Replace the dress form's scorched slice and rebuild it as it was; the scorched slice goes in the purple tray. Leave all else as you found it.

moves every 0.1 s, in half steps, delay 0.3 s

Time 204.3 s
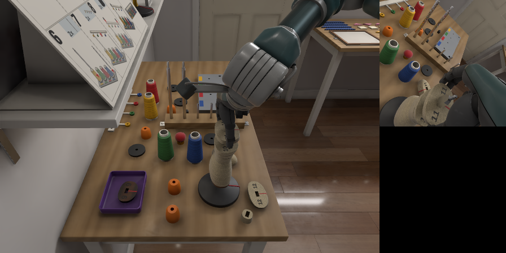C539 R522592359505600501496499600072t515503624i524591626m506590625r490542558l478541553e579519385

R502516499
R502508499
hold
hold
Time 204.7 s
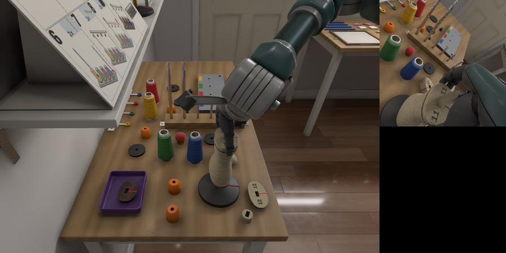C539 R522597359505600501496499600072t515503624i524591626m506590625r490542558l478541553e578522385

Rt501505500i499498500m501498500
Rt500502500i500499500m500499500
Rt500499500i500501500m500501500
Rt500499500i500501500m500502500
Rt500498500i500502500m500502500
Rt500497500i500503500m500503500
Rt500494500i500506500m500506500r500499501l500500501
Rt500489500i500510500m500511500r500500503l501498503
Rt500489499i500509499m500512500r500501504
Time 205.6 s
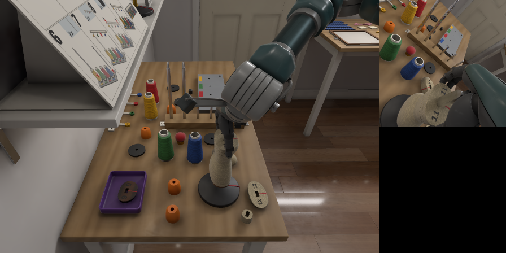C539 R522598359505600501496499600076t515502624i524593625m506592625r490542558l478541553e578522385

Ri500506499r500500504l500500502
Rl500500502
Rr500500502
Rr500500502l500500502
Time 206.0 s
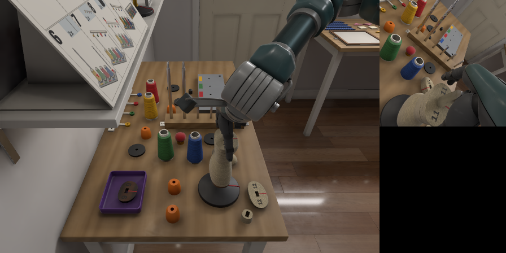C539 R522598359505600501496499600096t515491624i524603625m506603626r490542561l479539556e578522385

hold
R502494496r500499501l500500502
R502474496
R500450497r500499501l501500501
R502422499
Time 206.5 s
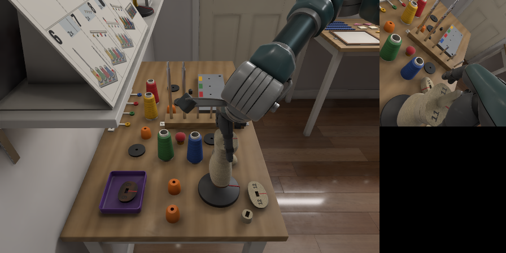C539 R522598359505600501496499600096t515488623i524605625m506606626r490542564l478540558e578522385

R507410495r500499501
R532444490
R559496483499502498500e532498514
R569546483
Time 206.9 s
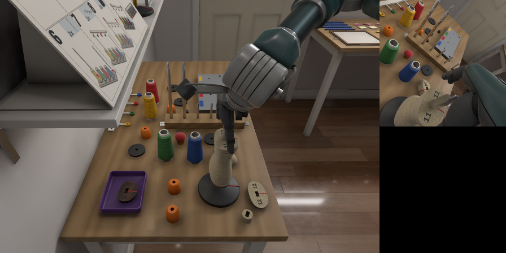C539 R522589359505600501496499600096t515488623i524605625m506606626r490541565l479539559e580519386

R564574484500504500500
R556592485
R548596488
R541598488
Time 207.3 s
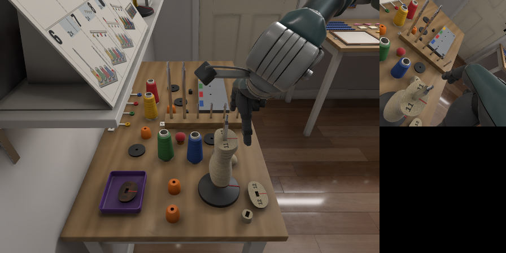C539 R530584357505600501496499600096t515488623i524605625m506606626r490540566l479539559e585518388

R539598490e482536495
R535600490499502498500e479538495
R529600492e482552495
R523602494
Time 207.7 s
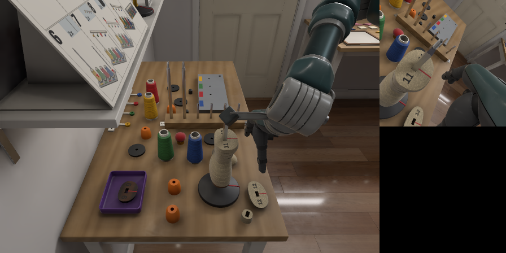C539 R541605355505600501498499600096t515488623i524605625m506606626r490540566l479539559e585526389

R517600496e484562492
R512584496e488558489
R508562497e498550494
R502532496501500502500e504532499
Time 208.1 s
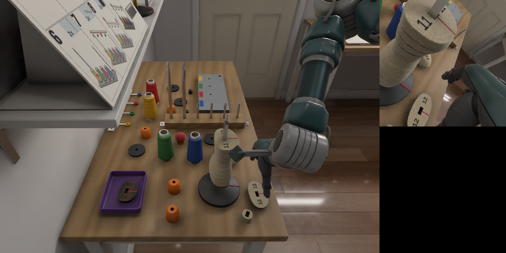C539 R546626353506600501499499600096t515488623i524605625m506606626r490540566l479539559e580536387

R500510497e502512499
Re503502500
hold
hold
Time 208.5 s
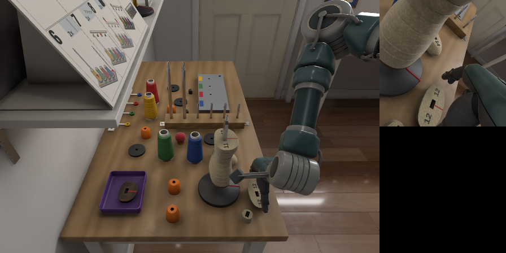C539 R548640353506600501499499600096t515488623i524605625m506606626r490540566l479539559e578546386

R501510502500496500500
R501520502500492500500
R502526499
R500522497500496500500
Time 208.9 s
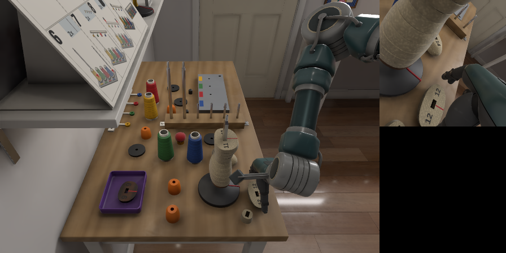C539 R548640353505600501499499600096t515488623i524605625m506606626r490540566l479539559e578547386

R500514497
R502504499
hold
hold
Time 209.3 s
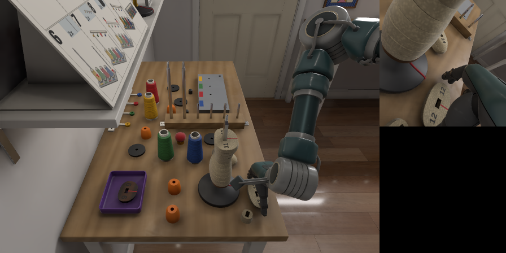C539 R548644353505600501495499600096t515488623i524605625m506606626r490540566l479539559e577549385

Rt500505501i500495501m500495500
Rt500510501m500489500
Rt500508501i500494501
Rt500505500i500495500m500496500
Rm500498500
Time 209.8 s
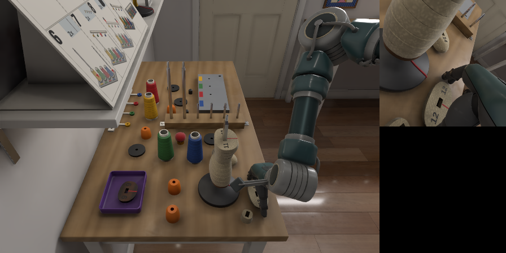C539 R548645353505600501495499600096t515489623i524604625m506605626r490540566l479539559e577549385

Rt500503501i500501500m500499500
Rt500507502i499500501m500497500r500500498l500500498
Rt500507501r500500497
Rm500496500l500500497
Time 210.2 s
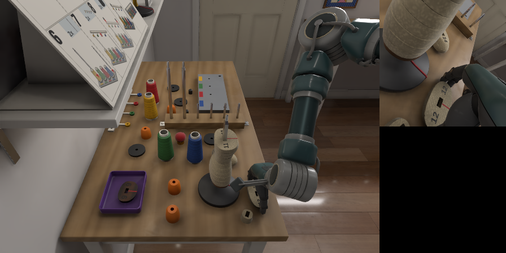C539 R548645353505600501495499600085t515497624i524597626m506597626r490540566l479539559e577549385

Ri500498500r500500497
Rr500500497l501500498
Rr500500497l501501498
Rr500500497l500501498
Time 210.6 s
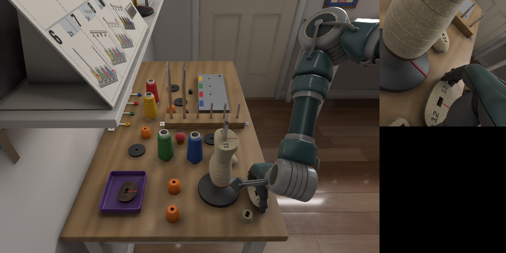C539 R548645353505600501495499600083t515499625i523599626m506596626r490540564l479540557e577549385

R502496499
R502492499i500498501r500501498l500501498
R502486499
R500482497
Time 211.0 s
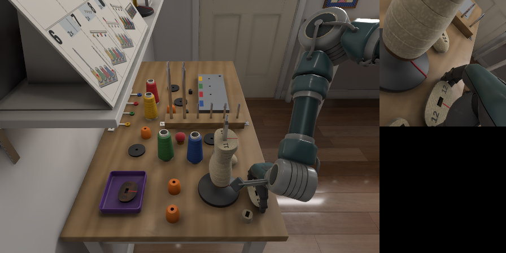C539 R548645353505600501495499600083t515499625i524598626m506596625r490540560l479540555e577549385

R500466497
R500440497
R499416498
R496400498500502500500
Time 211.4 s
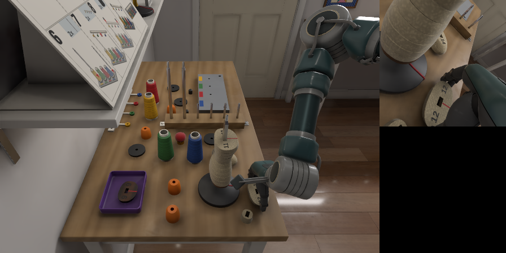C539 R548643354505600501495499600083t515499625i524598626m506596625r491541558l479541553e578548386

R493392500e532448517
R491390501
R488392501
R487392502
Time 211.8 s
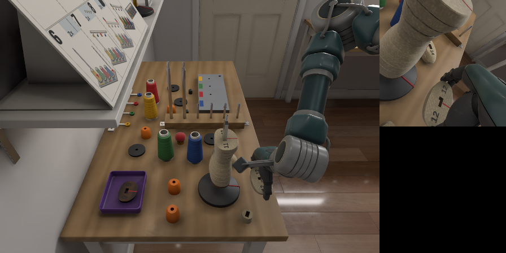C539 R547630354505600501495499600083t515499625i524598626m506596625r491541558l479541553e583541389

R482392505
R479392508
R473396510500502500500
R466398511e507452495
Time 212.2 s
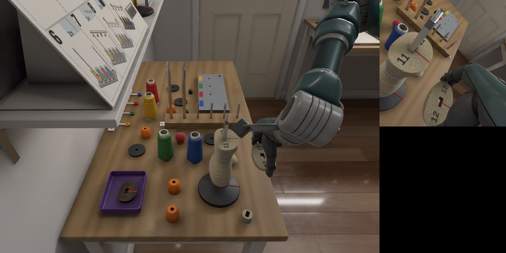C539 R545605355505600501495499600083t515499625i524598626m506596625r491541558l479541553e589532391

R465410513e500444490
R466428511e499446488
R479456508e499468491
R490480502e499484496
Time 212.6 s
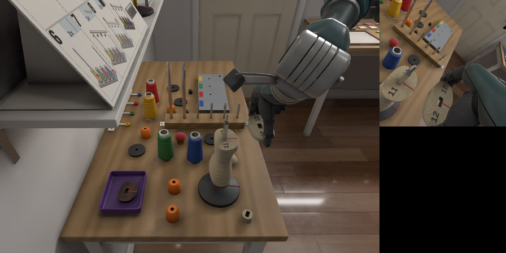C539 R541586357505600501496500600083t515499625i524598626m506596625r491541558l479541553e592524391

hold
hold
hold
hold
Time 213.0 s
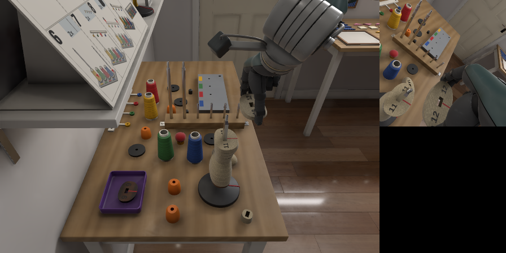C539 R534573359506600501496500600083t515499625i524598626m506596625r491541558l479541553e592516390

R486500498501502502500
R470500496501502504500
R456502497502500506500
R453504496502500506500
R460506496502500506500
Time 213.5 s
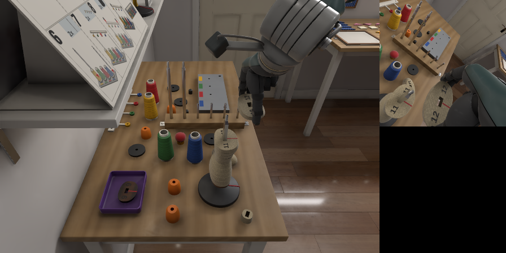C539 R533574359505600501497499600083t515499625i524598626m506596625r491541558l479541553e591516389

R470510496501500504500
R485506496501500504500
R496502498
hold
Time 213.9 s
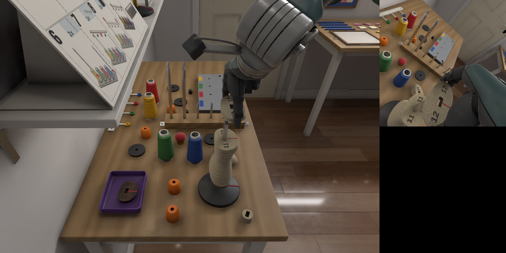C539 R523575358501600502497498600083t515499625i524598626m506596625r491541558l479541553e585515387

hold
hold
R500502497
R500506497
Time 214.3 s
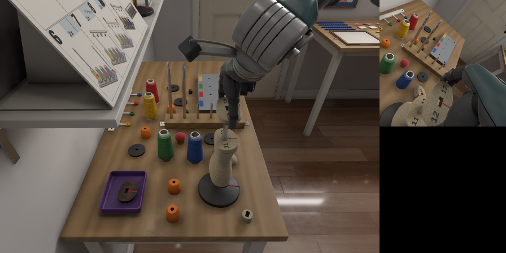C539 R522576359500600502497498600083t515499625i524598626m506596625r491541558l479541553e583515386

R502510496
R502512496
R503514498
R502516499
R502514499
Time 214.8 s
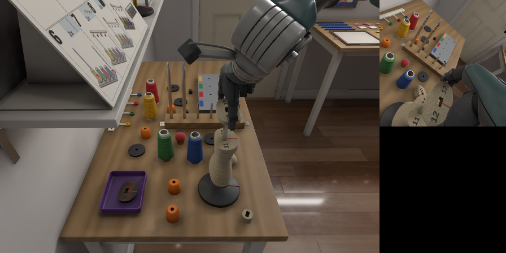C539 R522577358500600502497498600083t515499625i524598626m506596625r491541558l479541553e583515386

R502510496
R502506496
hold
hold
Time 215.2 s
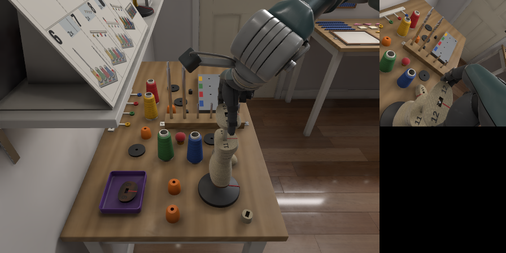C539 R522580359500600502497498600083t515499625i524598626m506596625r491541558l479541553e583517387

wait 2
R502500499
R502502499
R503504498
R502506496
R502506496
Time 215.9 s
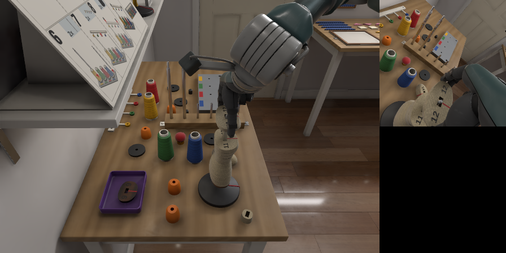C539 R522581358500600502497498600083t515499625i524598626m506596625r491541558l479541553e582517387

R500506497
R502506499
Rt499505500r499501500
hold
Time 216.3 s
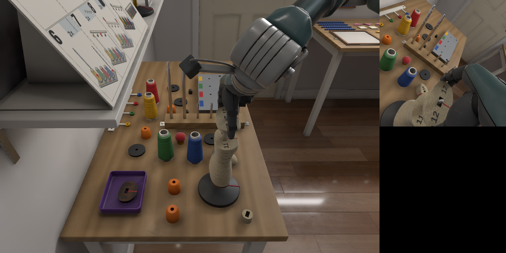C539 R522583358500600502497498600083t515499625i524598626m506596625r491541558l479541553e582518387

hold
hold
R502510496
R502522496
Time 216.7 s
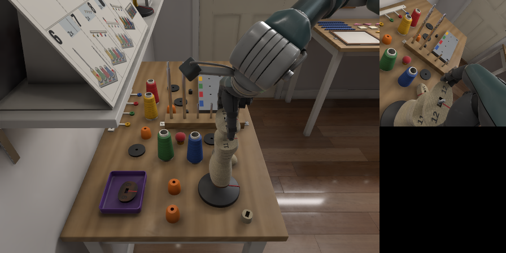C539 R522584359500600502497498600083t515499624i524598626m506596626r490542558l479541553e582518387

R502532496
R503534498e494508499
R503532498
R502528496
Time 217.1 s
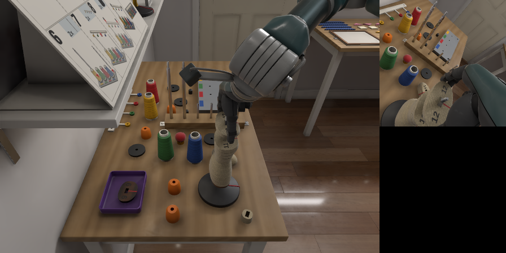C539 R522587358500600502497498600083t515499624i524598626m506596626r490542558l479541553e582519386

R503522498
R502518499
hold
Rt501506501i500499500
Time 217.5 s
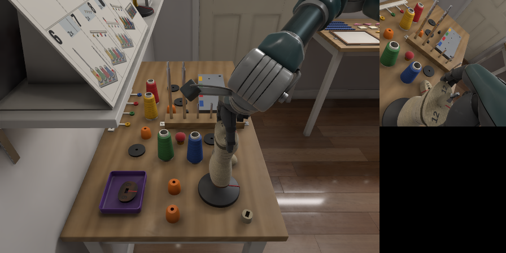C539 R522593358500600502497498600083t515499624i524598626m506596626r490542558l479541553e580521386

R502498496
hold
Ri499497500m500496500
hold
Rt500503500i500499500m500498500
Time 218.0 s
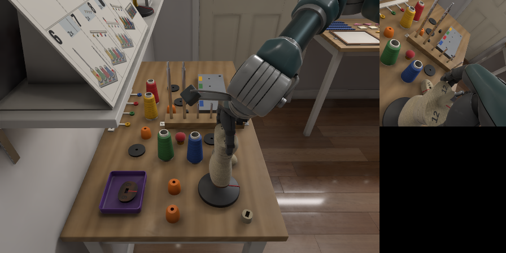C539 R522595358500600502497498600082t515499624i524598626m506595625r490542558l479541553e579522386

Rt500501500i500501500m500501500
Rt500499500i500502500
Rt500498500i500502500m500502500
Rt500497500i500502500m500502500
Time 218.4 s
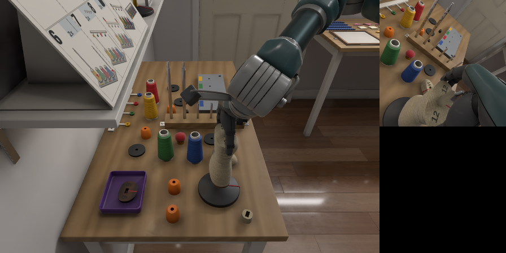C539 R522595358500600502497498600082t515499624i524598626m506595625r490542558l479541553e579522386

Rt500497500i500503500m500503500
Rt500491499i500504499m500509500r500500502l500499502
Rr500499505l500498503
Ri500503499r500500504l500499502
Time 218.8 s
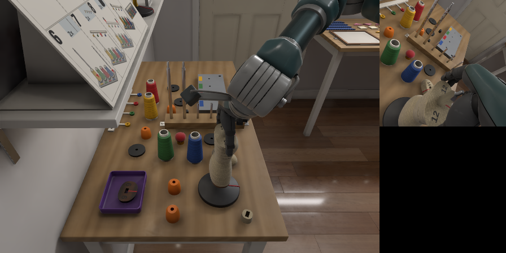C539 R522595358500600502497498600088t515496624i524601626m506598625r490542558l479541553e579522386

Rr500500503l500500502
Rr500500502l500500502
Rr500500502
Rr500500502l500500502
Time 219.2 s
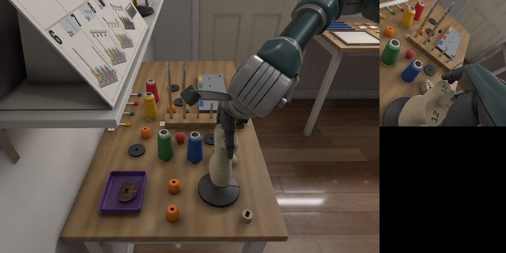C539 R522595358500600502497498600096t515488623i524605625m506606626r490541562l478540555e579522386

Rl501500502
R502486499r500499501
R500460497r500499501
R502430499500502500500l500499501
R501406502500510500500
R504414512499532498500e507468495
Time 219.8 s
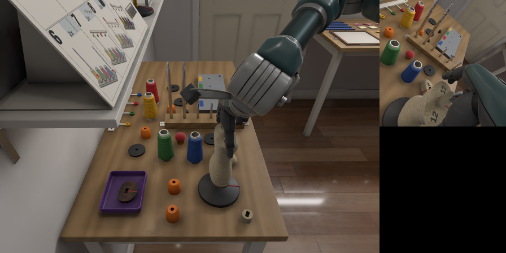C539 R522593359500600502497498600096t515488623i524606624m506606626r490541565l479540559e580521386

R507446527499564498500e490464485
R508478539499586498500e480474482
R508492543500596497500e479492488
R511500544500596497500e481502491
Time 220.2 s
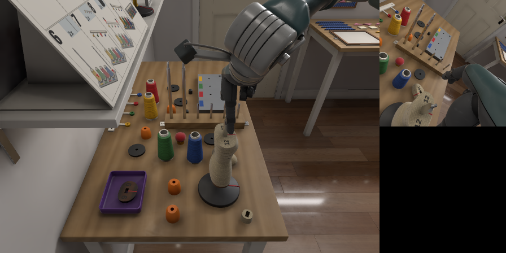C539 R523577360501600501512499599096t515488623i524606624m506606626r490540566l478539560e582516386

R511508544499596498500e485500493
R511514544500596500500e493504497
R513520542500596500500e497514502
R513534542500594500500
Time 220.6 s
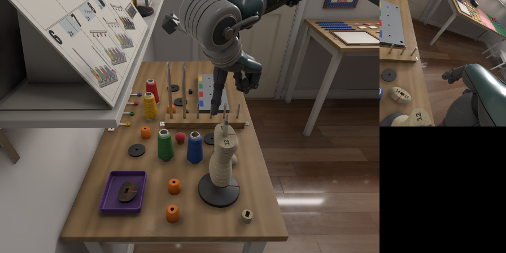C539 R524576368502600499565499576096t515488623i524606624m506606625r490540566l478539560e578513383

R513546542498594501500
R513562542498592501500
R513580540498588501500
R511596534500578500500
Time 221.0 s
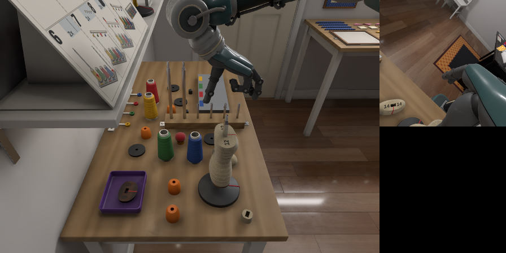C539 R525580377502600497598499519096t515488623i524606624m506606625r490540566l478539560e577515383

R510604525501562502500
R508606519501544502500
R508606511500530503500
R505606507500520503500
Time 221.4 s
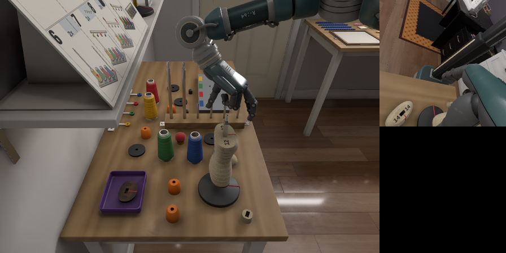C539 R527599386500600495588498453096t515488623i524606624m506606625r490540566l478539560e579525386

R505608504501512502500
R504598502501506502500
R503578498
R503548498
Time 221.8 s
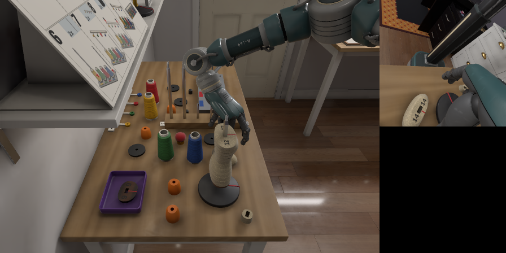C539 R528618389498600495577498437096t515488623i524606624m506606625r490540566l478539560e578536386

R503520498
hold
hold
R502498496
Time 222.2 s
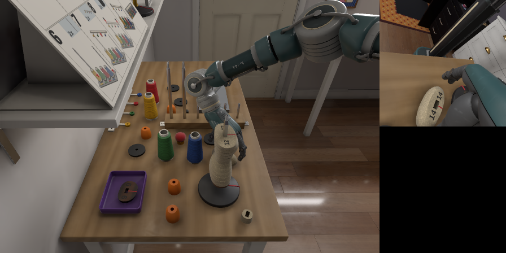C539 R528636389498600495575498434096t515488623i524606624m506606625r490540566l478539560e573545383

hold
R502504496
R502514496
R501522494500498500500
R502524496
R503522498
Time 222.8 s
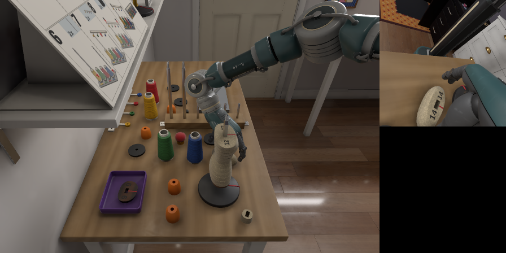C539 R528636389497600495575499434096t515488623i524606624m506606625r490540566l478539560e573546383

R503520498
R502516496
hold
hold
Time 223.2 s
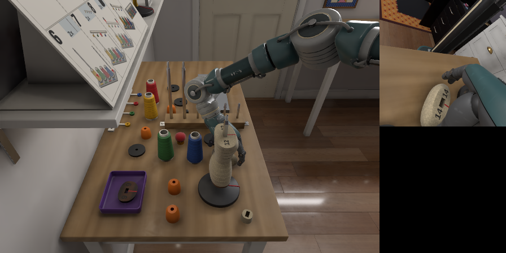C539 R528641389498600495576498435096t515488623i524606624m506606625r490540566l478539560e571549382

R503498498
hold
hold
Rt500502501i500497501m500497500
Rt500508501i500492501m500492500
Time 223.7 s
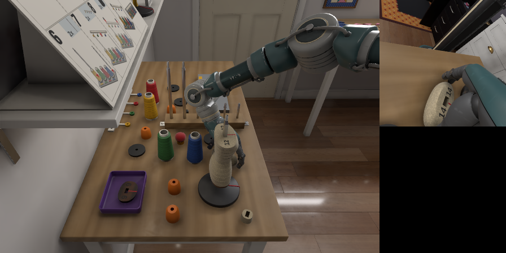C539 R528643389497600495576498435096t515488623i524606624m506606625r490540566l478539560e570551381

Rt500502501i500497501m500499500
Rt500508502i500496501m500496500r500500498l501501498
Rt500504500i500497500m500497500r500500501l501500500
Rt500505500r500500501
Rt500498499i500498499m501500500r500500501
Rt500502501i500502500m500499500
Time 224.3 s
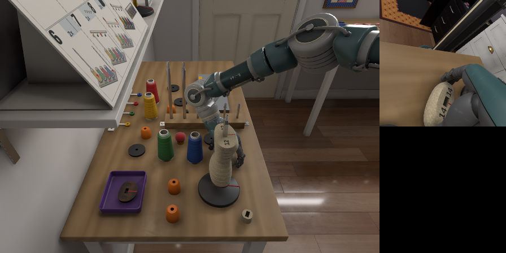C539 R528643389497600495576498435091t515495625i524600626m506601626r490540565l479539559e570551381

Rt500507502i500500501m500497500r500500497l500500498
Rm500496500
Ri500497500m500495500r500500497l501500497
Rr500500497l501501497
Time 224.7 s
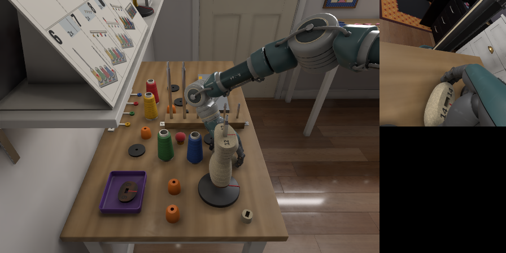C539 R528643389498600495576498435089t515495624i524598625m506600625r490540566l479539560e570551381

Rr500500497
Rr500500497l500500498
Rr500500497l500500498
hold
